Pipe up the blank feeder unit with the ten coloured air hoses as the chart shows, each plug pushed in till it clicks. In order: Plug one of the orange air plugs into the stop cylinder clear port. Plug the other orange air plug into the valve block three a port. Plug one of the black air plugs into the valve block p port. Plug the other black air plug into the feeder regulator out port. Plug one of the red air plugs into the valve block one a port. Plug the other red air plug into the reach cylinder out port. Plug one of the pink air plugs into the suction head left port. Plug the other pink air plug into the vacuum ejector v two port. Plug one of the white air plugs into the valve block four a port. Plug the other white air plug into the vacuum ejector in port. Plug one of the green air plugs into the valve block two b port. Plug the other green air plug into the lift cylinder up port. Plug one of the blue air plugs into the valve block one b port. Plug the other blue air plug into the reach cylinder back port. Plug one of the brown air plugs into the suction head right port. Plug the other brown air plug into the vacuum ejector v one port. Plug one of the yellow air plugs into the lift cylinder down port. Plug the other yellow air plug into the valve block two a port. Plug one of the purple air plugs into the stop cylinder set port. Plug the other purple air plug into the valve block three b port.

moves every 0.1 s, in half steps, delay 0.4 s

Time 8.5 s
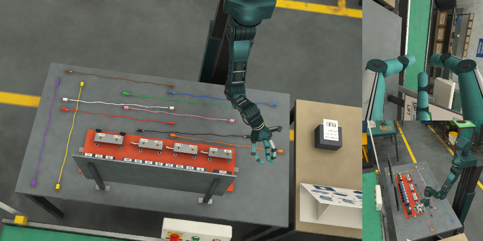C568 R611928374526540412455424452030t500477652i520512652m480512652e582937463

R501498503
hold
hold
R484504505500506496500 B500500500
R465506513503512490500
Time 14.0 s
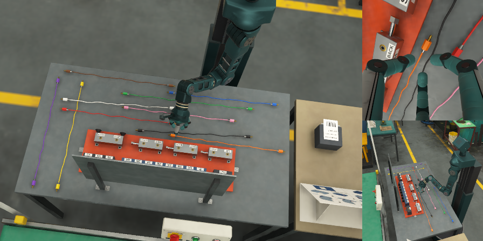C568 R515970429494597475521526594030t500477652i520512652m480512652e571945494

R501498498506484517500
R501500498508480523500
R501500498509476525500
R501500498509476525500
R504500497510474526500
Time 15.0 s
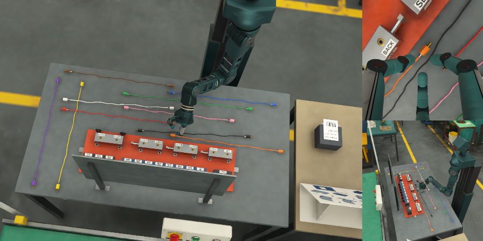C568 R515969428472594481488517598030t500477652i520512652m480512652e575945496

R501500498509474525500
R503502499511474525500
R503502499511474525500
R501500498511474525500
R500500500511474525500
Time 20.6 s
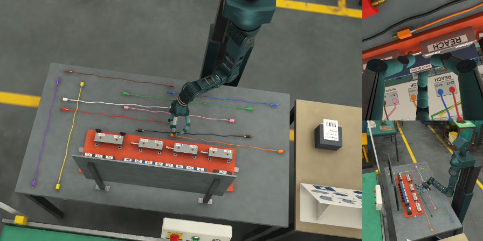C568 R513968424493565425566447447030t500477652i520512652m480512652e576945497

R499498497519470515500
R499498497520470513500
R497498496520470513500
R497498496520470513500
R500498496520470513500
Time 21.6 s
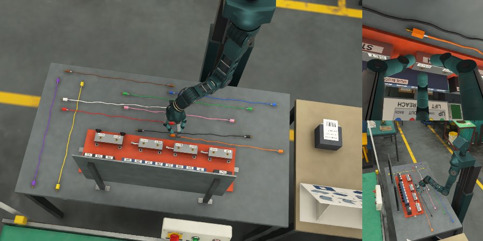C568 R513968423507589454597483481030t500477652i520512652m480512652e568944488

R499500497521470512500
R500498496522472510500
R500498496522472510500
R500498496522472510500
R499500497520474509500
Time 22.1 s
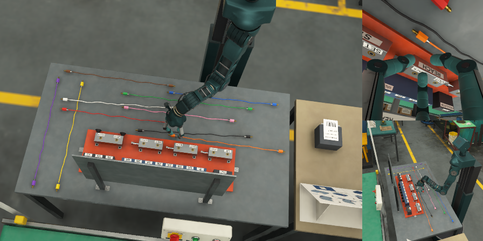C568 R513968423506597475600495507030t500477652i520512652m480512652e565943483

R500500496518476508500
R500500496515482506500
R500498496510486503500
hold
R500500500502498501500
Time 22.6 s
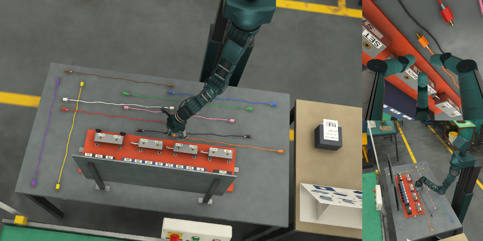C568 R513968423502600495595500531030t500477652i520512652m480512652e563941478

hold
hold
R495518504
R491536509498498499500
R487548511
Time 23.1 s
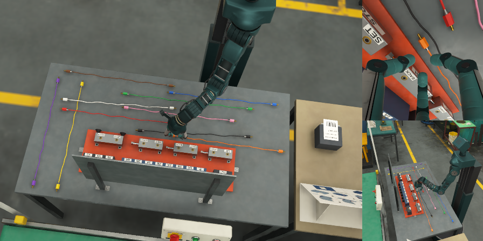C568 R513968422500600501593500537030t500477652i520512652m480512652e562941476

R487552511499498502500
R491546509499498502500
R493536505
R496526503
R499518502
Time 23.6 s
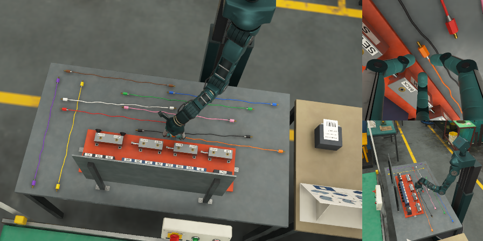C568 R510977424500600500592500538030t500477652i520512652m480512652e564942480

R500510500
hold
hold
Rt500503500i500500501m502499500
Rt500508500i495497501m506496500
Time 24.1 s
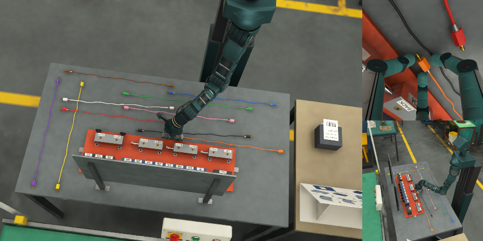C568 R509983425500600500592500538030t500477652i520511651m480512652e565943482

Ri492495501m509495500
Ri503501501m504498500
Rt500504500m504498500
Rt500506497i494496497m507496496
Ri492495498m507496496
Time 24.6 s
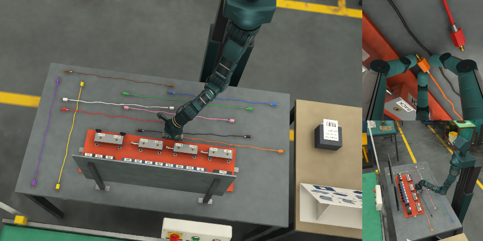C568 R509983425499600500592500538020t500483653i517510652m484509652e565943482

hold
hold
hold
R501500510498504499500
R504496525498506499500
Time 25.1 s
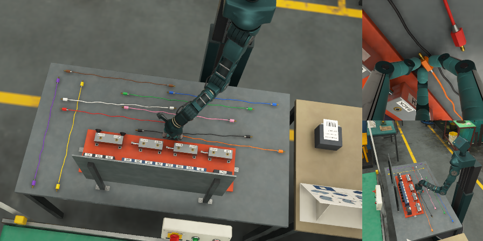C568 R509983425499600500592501538012t500487651i517510651m490506650e565943482

R505498537500510500500
R505500544500510500500
R505504540500510500500
R505506528501508498500m502499499
R501508514t500499500i496498498m499500500
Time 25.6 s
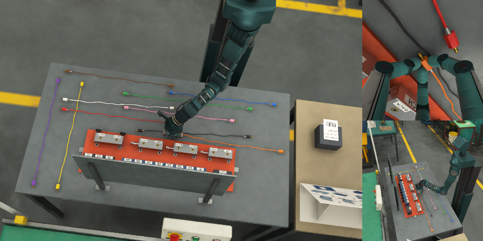C568 R510983430500600499594500534012t500488651i516509652m490506650e567944485

Rt500493502i501501500m494504502
R501506503t500489502i504503501m490506502
Rt500490502i505503502m490506503
Ri506504503m492505502
Ri508504503m497502501
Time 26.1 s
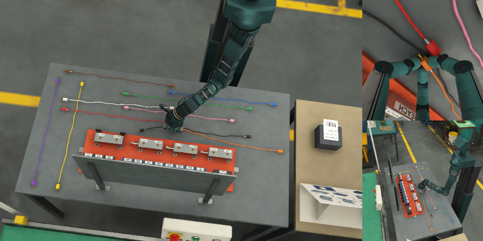C568 R510983436500600499596500529013t500486651i516509651m489506650e569944489

Ri509505503
Ri510505504m501500500
Ri510506504
Rt500501500
Ri510506504
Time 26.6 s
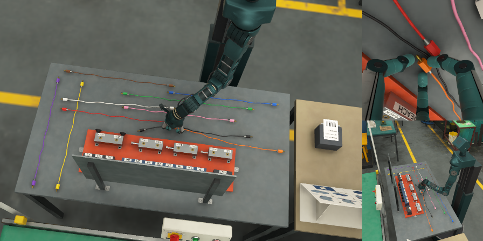C568 R511983436500600499596500529028t500476653i516509650m479512653e569944489

Ri510506504
Ri510506504
R502504501499500502500i510506504
R502498501501504507500i511506504
R502492501500506512500
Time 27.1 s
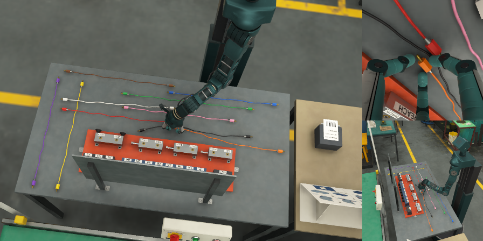C568 R510983436500600500596500529029t500477653i518511651m479512653e569944489

R504484500500510521500
R505478498499514527500i501501501
R509476496499516531500i494496498
R513480493499518531500i492495498
R517484491498518533500i493496498
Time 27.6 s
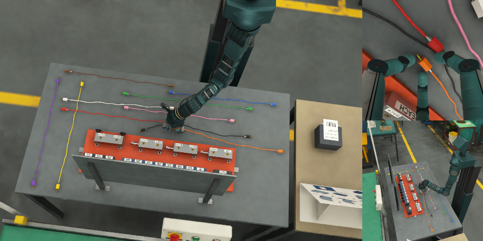C568 R511981436491600500596509525036t500477653i528516655m479512653e571945490

R518490492500518532500
R519494490500518532500
R520498488498518533500
R521500487498518533500
R523502488500518532500
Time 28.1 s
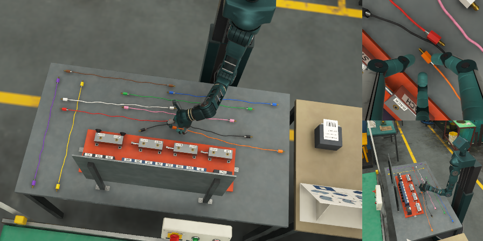C568 R513976435462593503592537509031t500477653i521512653m479512653e576945494

R523504488500518532500
R523508488499516531500
R522508485498516529500
R521508487500514525500
R520508488501510519500
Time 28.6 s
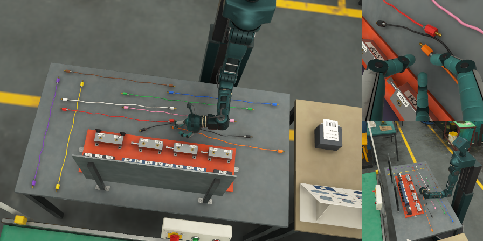C568 R518975432439579509579561496030t500477653i520512653m479512653e576945492

R517508491500506512500
R510504494500504504500
hold
hold
hold
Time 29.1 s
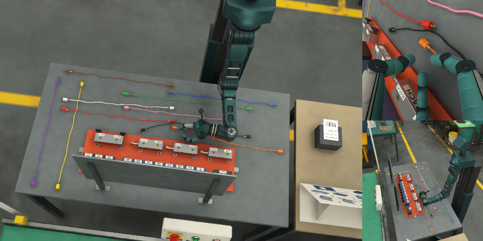C568 R524977428423562517560579486030t500477653i520512653m479512653e578944481

R483500514500496500500
R468500528500490500500
R459506537500488500500
R457510536500490500500
R463516525500494500500
R474520513
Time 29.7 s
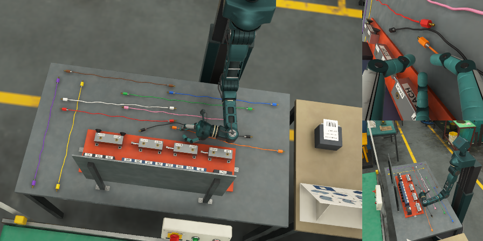C568 R522977430423562516560579487030t500477653i520512653m479512653e577944485

R486518504
R493514501
R497508501
hold
Ri501501500
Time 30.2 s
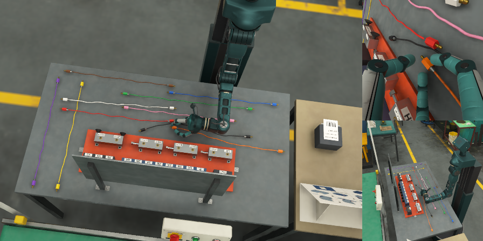C568 R513981436422562511561578491030t500477653i520512653m479512653e577945492

Rt500504500i497499500m503498500
Rt500506500i496497500m505497500
Rt500506500
Rt500506500i496497500m505497500
Rt500506500i496498500m505497500
